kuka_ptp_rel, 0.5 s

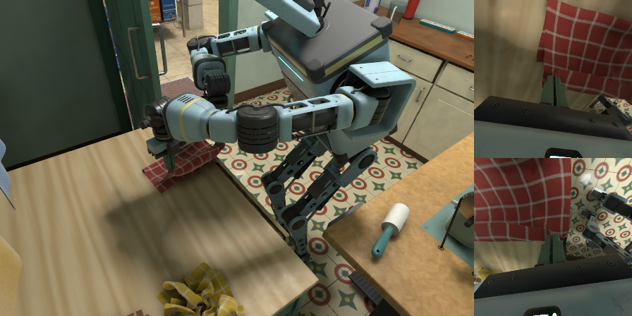R joints 101 27 -85 119 73 -84 147, 397 -30 259, 4 19 -98, -83 -54 -14, 2. L joints 120 9 -106 67 97 -79 -9, 589 53 262, -1 4 -100, -91 -42 -1, 2. Torso joints 388. Base. Camera 660 801 974, -28 -68 -68, -94 34 4

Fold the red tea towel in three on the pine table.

R: PTP_REL {A1 -1.15, A2 -0.59, A3 -3.09, A4 -2.08, A5 -3.38, A6 -1.45, A7 -0.37}
R: GRIP(0.0)
L: PTP_REL {A1 -3.51, A2 -0.61, A3 0.63, A4 -2.22, A5 -2.16, A6 4.83, A7 -0.98}
L: GRIP(0.0)
